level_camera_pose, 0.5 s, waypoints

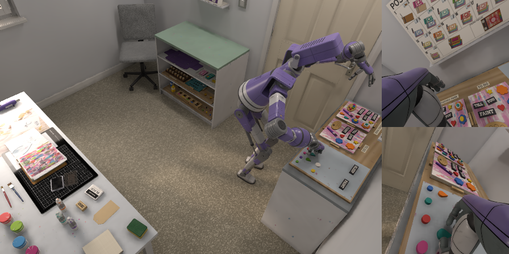R 815 1412 1131, 0 100 0, 92 0 40, 15, tips 17 26 107, 17 68 108, 6 44 74, -10 40 66. L 1085 1041 1419, 0 100 0, -84 0 54, 96, tips 15 12 123, 21 -106 124, 4 -106 125, -13 -107 122. Base. Camera 1440, 1 72 70, 100 -1 0
R704853533500600500592500540015t500500500i500500500m500500500r500500500 L771760605500600500416500554096t500500500i500500500m500500500r500500500 B500500500

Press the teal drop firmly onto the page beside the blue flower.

R704858533500600500592500540015i499500499
